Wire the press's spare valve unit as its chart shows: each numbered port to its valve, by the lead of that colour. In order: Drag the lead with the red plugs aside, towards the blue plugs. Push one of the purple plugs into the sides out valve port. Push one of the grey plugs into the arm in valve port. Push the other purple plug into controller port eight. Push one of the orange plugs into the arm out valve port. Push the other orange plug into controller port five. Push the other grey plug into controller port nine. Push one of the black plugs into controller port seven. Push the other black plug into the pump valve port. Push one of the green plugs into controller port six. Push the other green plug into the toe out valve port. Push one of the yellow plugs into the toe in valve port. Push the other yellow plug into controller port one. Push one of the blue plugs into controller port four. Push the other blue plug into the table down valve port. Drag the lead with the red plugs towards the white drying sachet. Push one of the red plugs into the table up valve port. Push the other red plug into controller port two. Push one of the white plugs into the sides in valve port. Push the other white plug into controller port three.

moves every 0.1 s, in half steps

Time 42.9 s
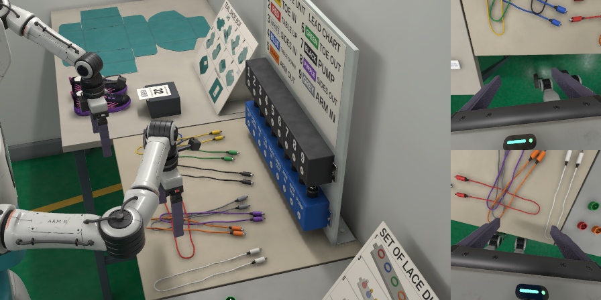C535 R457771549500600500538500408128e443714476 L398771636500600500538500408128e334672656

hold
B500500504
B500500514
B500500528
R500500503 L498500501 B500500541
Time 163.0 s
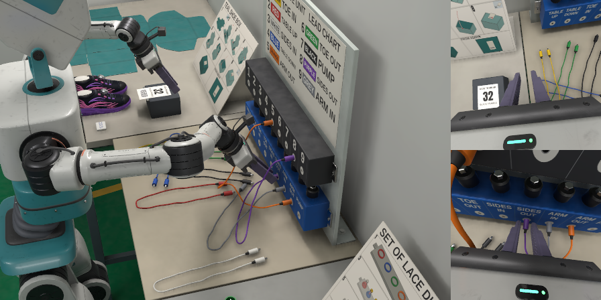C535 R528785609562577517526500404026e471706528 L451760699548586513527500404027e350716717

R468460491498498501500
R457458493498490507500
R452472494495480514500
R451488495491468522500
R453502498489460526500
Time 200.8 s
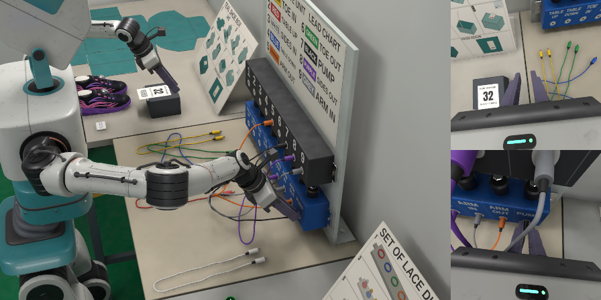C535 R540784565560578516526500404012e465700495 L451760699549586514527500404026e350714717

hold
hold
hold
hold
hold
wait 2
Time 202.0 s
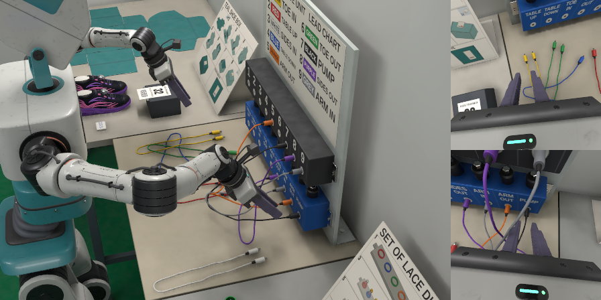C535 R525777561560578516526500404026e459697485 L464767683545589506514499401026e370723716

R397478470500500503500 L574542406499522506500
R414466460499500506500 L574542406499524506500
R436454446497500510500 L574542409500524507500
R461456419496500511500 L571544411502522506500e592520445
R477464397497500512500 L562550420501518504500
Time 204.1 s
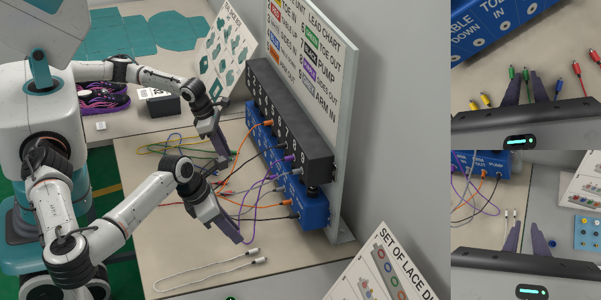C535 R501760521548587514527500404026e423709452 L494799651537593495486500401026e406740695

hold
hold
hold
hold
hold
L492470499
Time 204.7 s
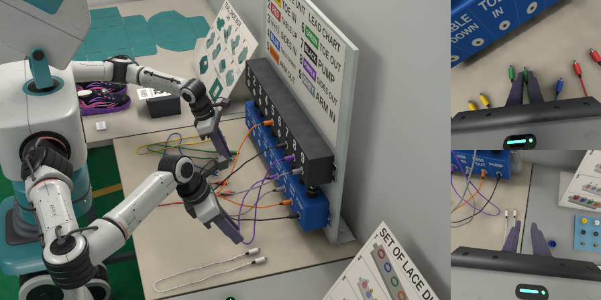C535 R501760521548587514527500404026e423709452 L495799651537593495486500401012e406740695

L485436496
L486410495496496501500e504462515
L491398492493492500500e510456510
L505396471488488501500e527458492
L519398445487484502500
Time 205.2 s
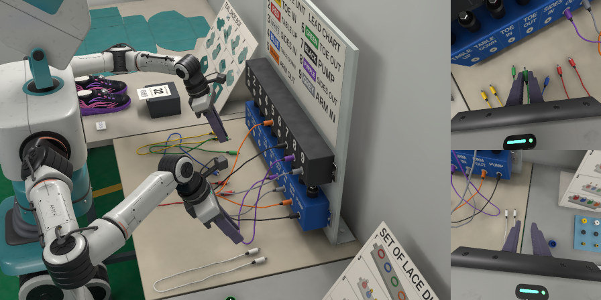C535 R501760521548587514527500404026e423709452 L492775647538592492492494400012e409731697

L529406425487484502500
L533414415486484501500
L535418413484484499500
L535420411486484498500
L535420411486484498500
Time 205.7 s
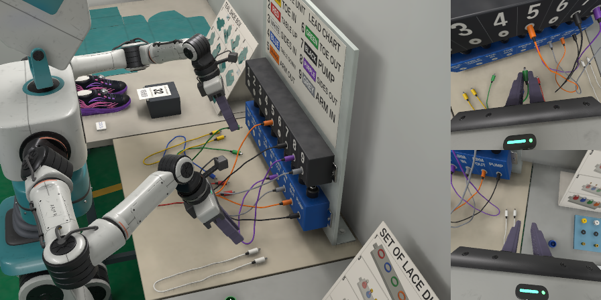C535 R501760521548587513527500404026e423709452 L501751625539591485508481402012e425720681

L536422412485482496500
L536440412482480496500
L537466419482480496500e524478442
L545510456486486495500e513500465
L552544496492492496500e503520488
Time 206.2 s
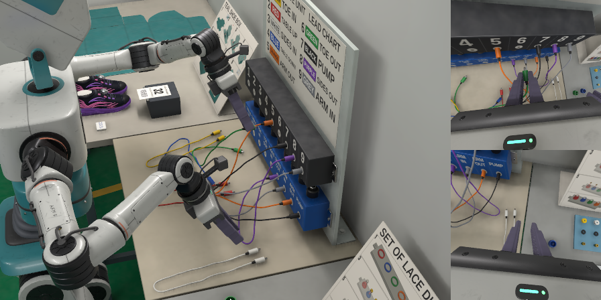C535 R501760521548587514527500404026e423709452 L511738604543588480522468408012e433713664

L554544514495496496500
L549526515
L529510508
hold
L500500503
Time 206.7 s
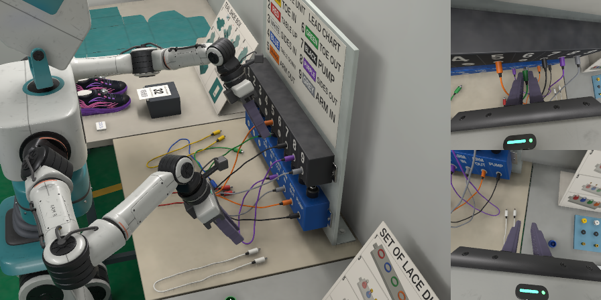C535 R501760521548587514527500404026e423709452 L522746607545587479524465410012e434715661

hold
hold
hold
hold
hold
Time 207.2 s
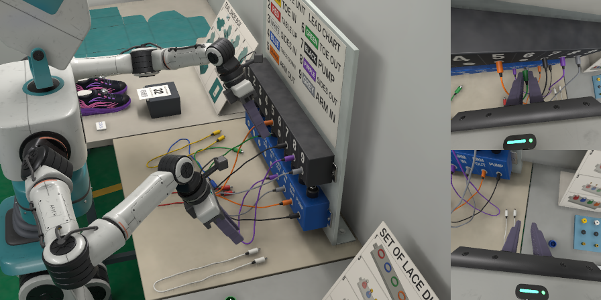C535 R501760521548587514527500404026e423709452 L522746607545587479524465409012e434715661

hold
hold
hold
hold
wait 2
L511500502502498496500
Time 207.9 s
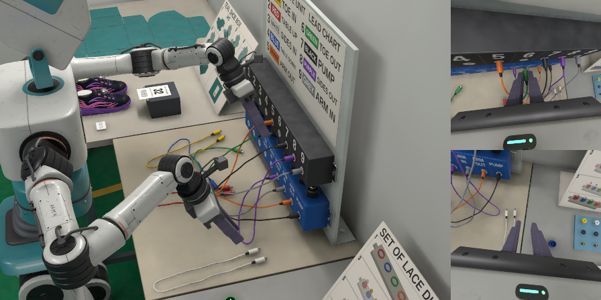C535 R501760521548587514527500404026e423709452 L522746607545587479524465409012e434715661

L520500503503496490500
L514500502
L507500502
L510500503
L515500504502500499500
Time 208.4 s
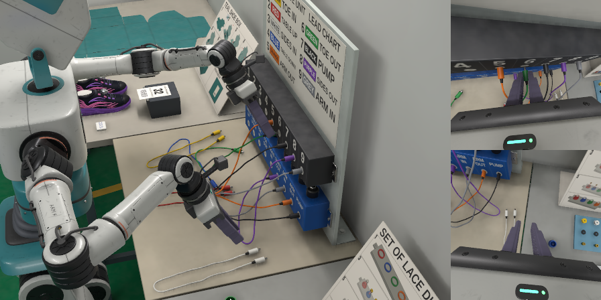C535 R501760521548587514527500404026e423709452 L526746608549585481525465409012e434715661

L521500504500498497500
L522500506501498494500
L526498508
L529498508501498494500
hold
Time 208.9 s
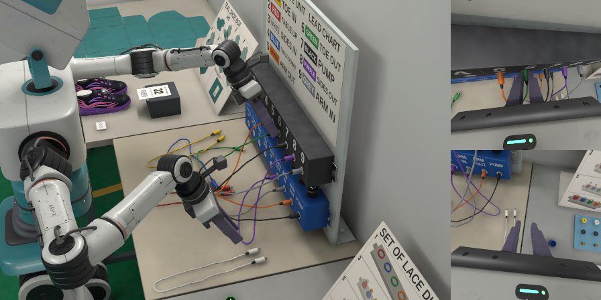C535 R501760521548586514527500404026e423709452 L529747609549585481525466409012e435714658

L522498506
hold
hold
hold
L508498504499498496500
L497498500499500498500
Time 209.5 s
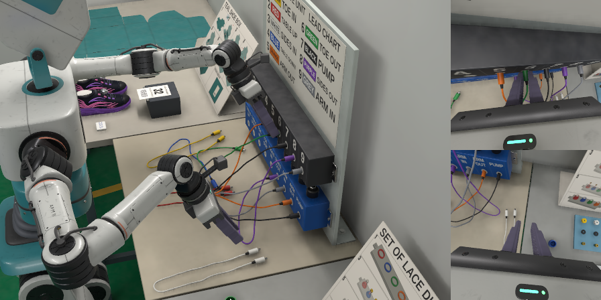C535 R501760521548587514527500404026e423709452 L529747609549585481525466409012e435714658

L494496499
hold
hold
L496498498500500500514
hold
hold
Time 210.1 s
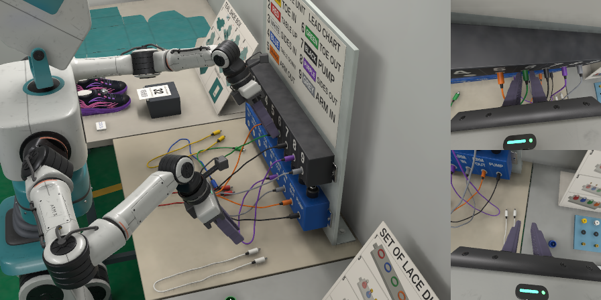C535 R501760521548587514527500404026e423709452 L528747608549585481525465409020e435715659

hold
hold
hold
L474482502
L446464501503500500500
L420460498510500503500
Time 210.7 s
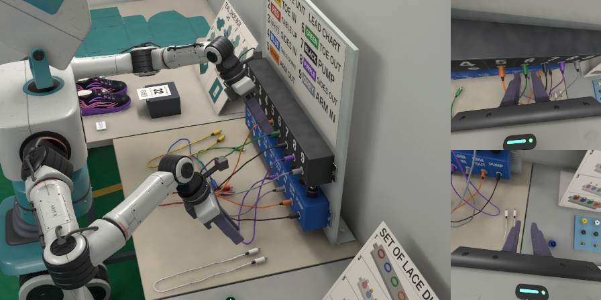C535 R501760521548587514527500404026e423709452 L524744608549585481525466409026e434714663

L408468497515502504500e491478532
L424488522518510501500
L450514556519518498500
L472546579516522495500
L483570591514524492500
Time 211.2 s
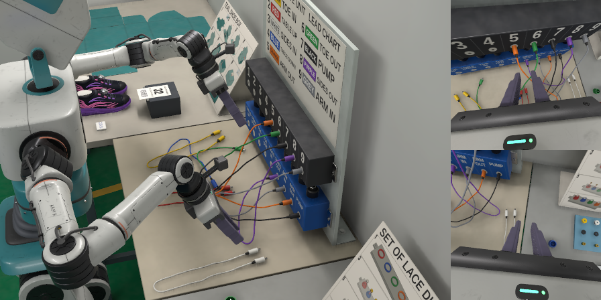C535 R501760521548587514527500404026e423709452 L506740616550586490516479403026e427716677

L489578594513524490500
L489578594510524490500
L490576593510524490500
L490576593510524490500
L490576593509524488500e416528561
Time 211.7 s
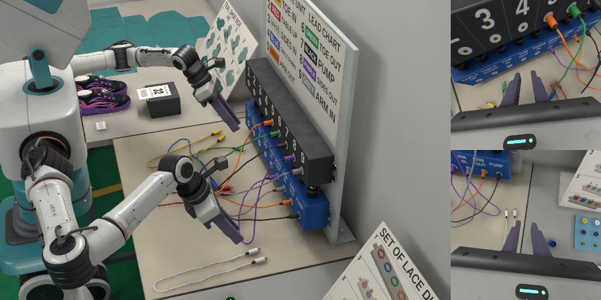C535 R501760521548587514527500404026e422709452 L502762641556582487491490401026e408730698

L489578591508524487500
L489578584508522487500
L491576574507520490500
L494570548505512494500
L497558520502506496500
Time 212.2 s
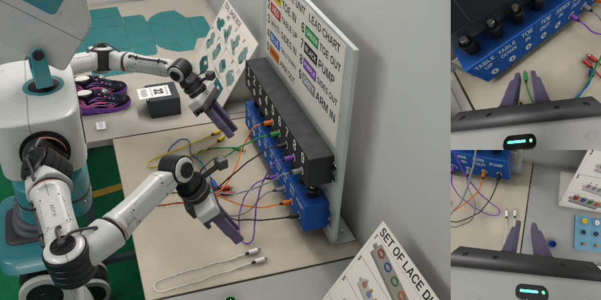C535 R501760521548587514527500404026e423709452 L499785665561577480470499405026e389736708

L499534506
hold
L500500500
hold
hold
hold
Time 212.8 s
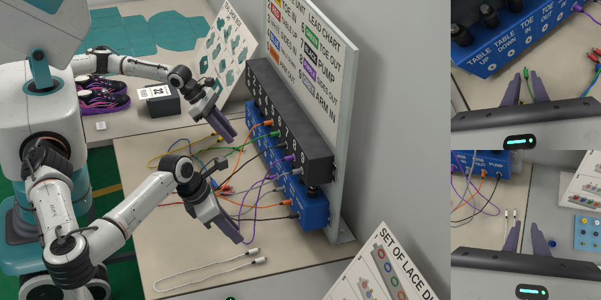C535 R501760521548587514527500404026e423709452 L499789665561576480469500405026e388738707

L510518497
L519536495500498500500
L521542494
L518534494500498500500
L509520496
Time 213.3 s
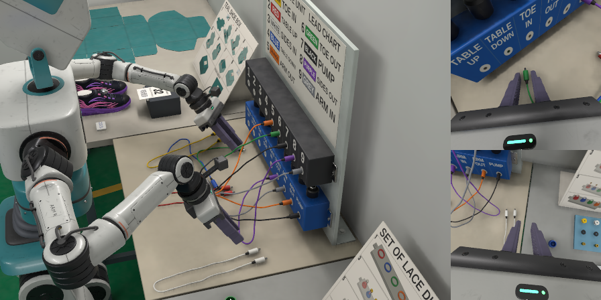C535 R501760521548587514527500404026e423709452 L503798664561576480470500405026e392742704

L504508499500500500474
L502502499500500500500
hold
hold
hold
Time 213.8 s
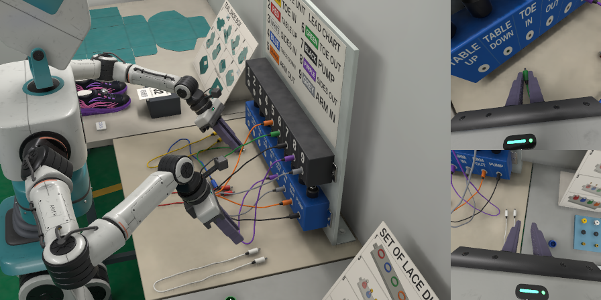C535 R501760521548587514527500404026e423709452 L504798664561576480470500405013e392742704

hold
hold
hold
L481478495
L462454489
L453438478500494500500
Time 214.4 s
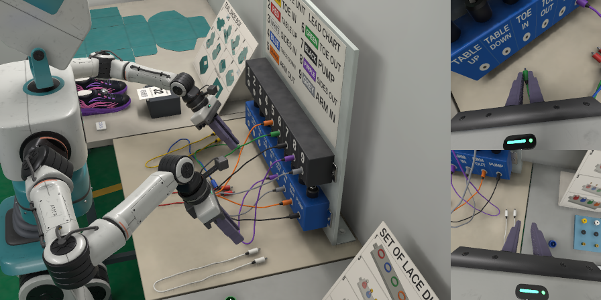C535 R501760521548587514527500404026e423709452 L500793663562576481470500405012e389740706

L456438468500490500500
L473460478500492500500e494482509
L492486493
hold
hold
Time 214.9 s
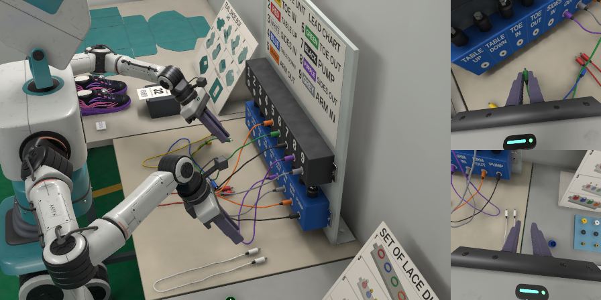C535 R501760521548587514527500404026e423709452 L493785658563576484475500403012e387737708

hold
hold
L490480477500490500500
L480458450500478500500
R500500500 L483448422501462502500
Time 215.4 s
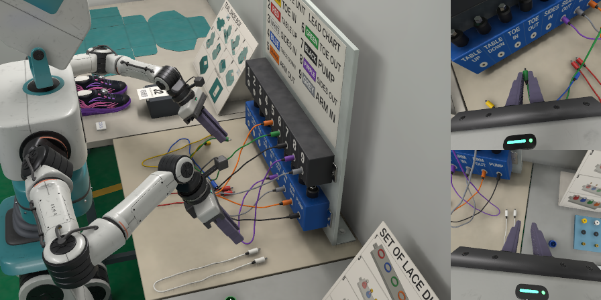C535 R501760521548587514527500404026e423709452 L492782655563576487481500402012e390737707

L494448406501450502500
L514452406500448500500
L533458422500454500500
L553474457500470500500
L568490491500486500500e543482455
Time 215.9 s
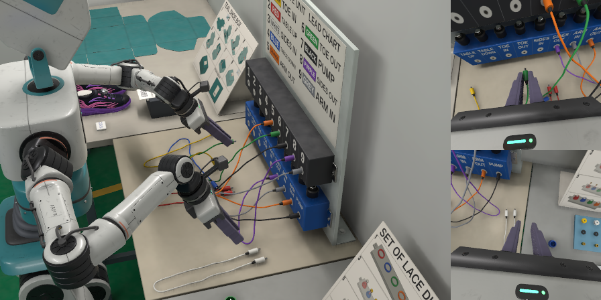C535 R501760521548587513527500404026e423709453 L496769633563577514522500403012e418739683

L574500512499496498500e523482477
L572506518
L559518515
L544532512
L526544508
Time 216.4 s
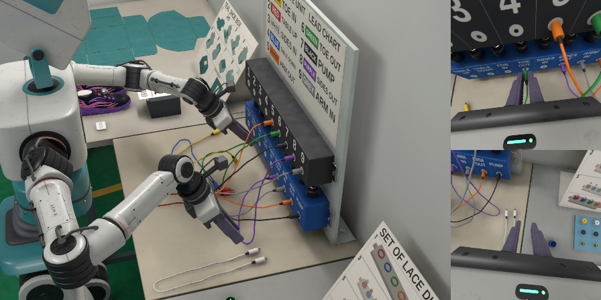C535 R501760521548587514527500404026e423709452 L515772636562577517527500404012e422737678

L508552504
L500552500
L500546500
L501528502
L500510500
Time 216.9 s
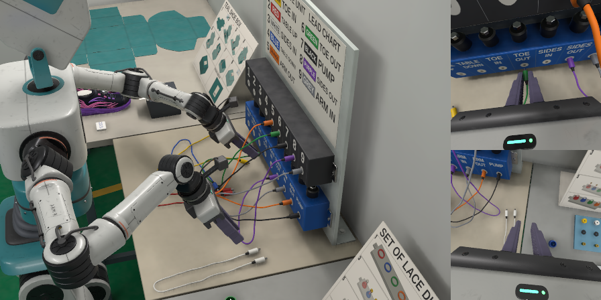C535 R501760521548587514527500404026e423709452 L516784636563576517526499403012e420743677

hold
hold
L504500502
L511500504500500497500
L515498504
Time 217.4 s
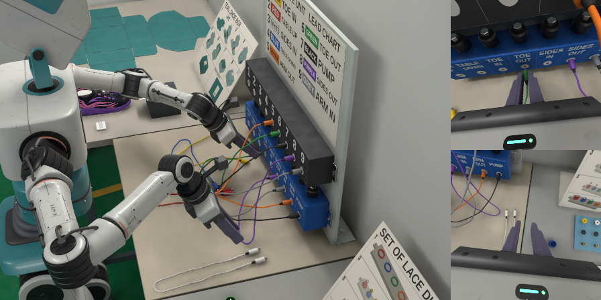C535 R501760521548587514527500404026e423709452 L517784637563576517526499403012e420743677

L518500504500500497500
L519498505502500496500
L522498506502500496500
L526498508501500494500e508492497
L529498508
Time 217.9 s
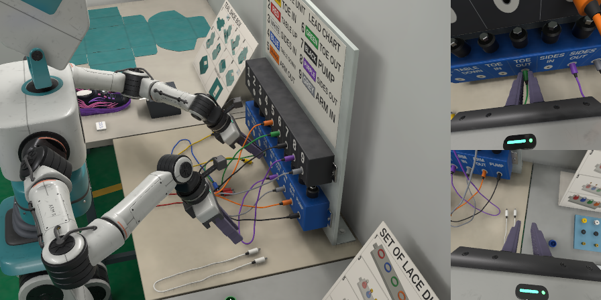C535 R501760521548586514527500404026e423709453 L520784638564575517526500404012e422742675

L527498509
L523498507
hold
hold
L523498507501500492500
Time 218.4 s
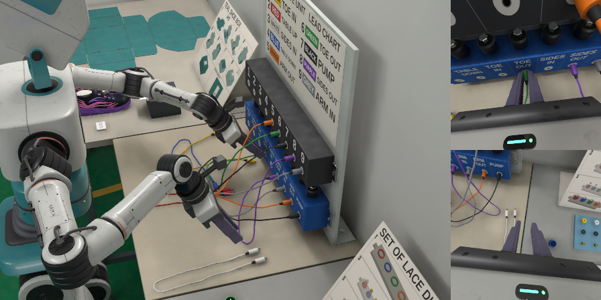C535 R501759521548586514527500404026e423709452 L521784638563576517526500404012e422741675

hold
L516498505501500494500
L501498502499500498500
L497498500
L496498498500500500500
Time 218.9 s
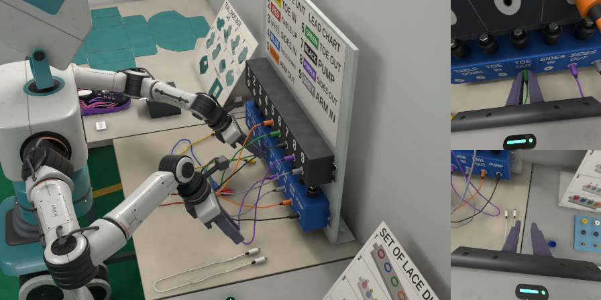C535 R501760521548587514527500404026e423709452 L521784638564575517526499404012e422742676

hold
hold
L496498498500500500514
hold
hold
hold
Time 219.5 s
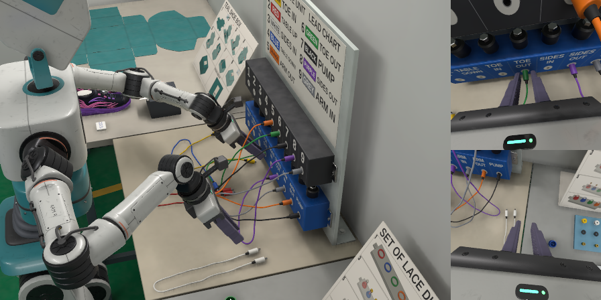C535 R501760521548587514527500404026e423709453 L520784637564575517526499404026e422742676

hold
hold
hold
L476482495
L449464489
L420464481
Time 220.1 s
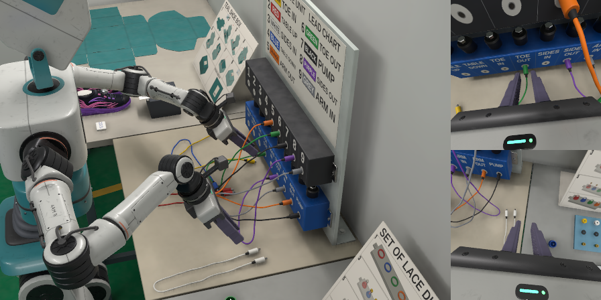C535 R501760521548587514527500404026e423709453 L513779636564575517526499404026e420741678

L399472473e479502529
L387476470e481504525
L391472472500500503500e488502514
L438446492498500511500
L494418512496500518500
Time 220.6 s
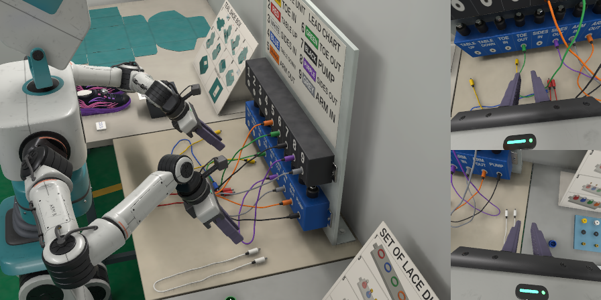C535 R501760521548587514527500404026e423709452 L490770630562577516526499403026e417741684

L535408526496500521500
L555408536496500521500
L564408542496500521500
L564412542496500521500
L562436538494500522500
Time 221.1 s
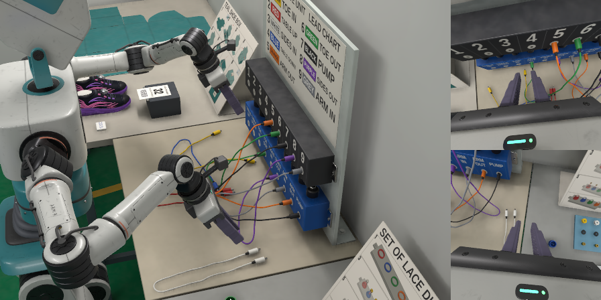C535 R501760521548587514527500404026e423709453 L505743641543590511526500403026e426721678

L558462536494502522500
L541516527494502522500
L517580512496500521500
L502622503497500520500
L497632500496500518500e500548490
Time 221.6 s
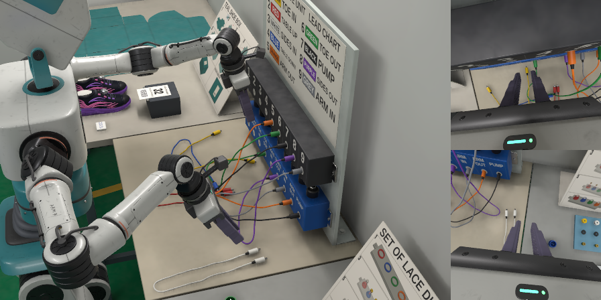C535 R501760521548587514527500404026e423709453 L512759645522597505524500403026e431718669

L496626501495500516500
L496618501496500515500
L496600498498500511500
L499578498
L500548500500500500500
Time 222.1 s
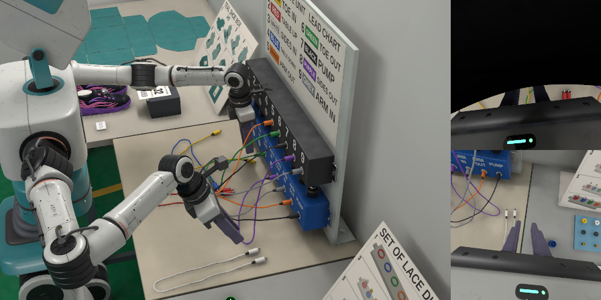C535 R501760521548587514527500404026e423709452 L511786645512599503525500403026e431728664

hold
hold
L500500500
hold
L501514502
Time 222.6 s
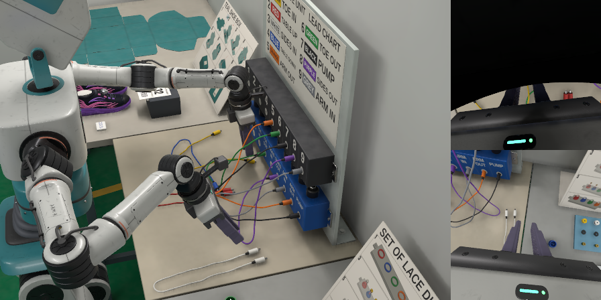C535 R501760521548587514527500404026e423709452 L511787645512599503525500403026e431730664

L504532502
L506542501
L506542501
L503530500
L503514500500502500474
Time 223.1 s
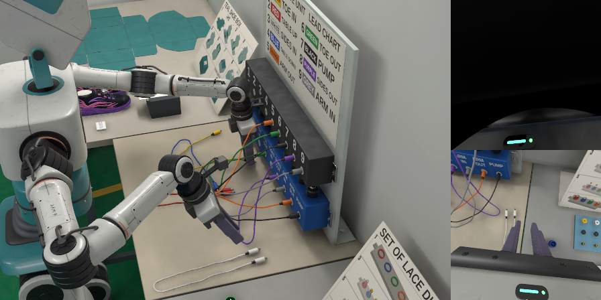C535 R501760521548587514527500404026e423709452 L512797645512599503525500403026e431733662

L503504500
hold
hold
hold
hold
L478480494
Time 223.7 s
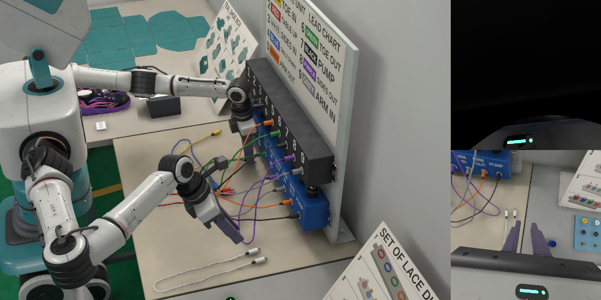C535 R501760521548587514527500404026e423709452 L512797645512599503524500403013e431733661

L453460488
L439448486500500500500e475508559
L441438485499500498500
L457416490502498493500
L476396495503498488500
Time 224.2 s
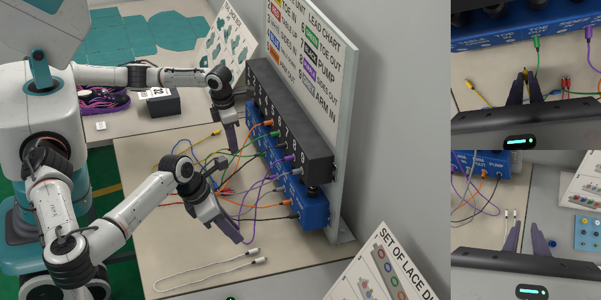C535 R501760521548587514527500404026e423709452 L499781642517599504524500403013e425735675

L494382499504498482500
L498386501506498478500e499442528
L478430507508498471500e478468550
L456484511507498467500e453514564
L468534517507500472500
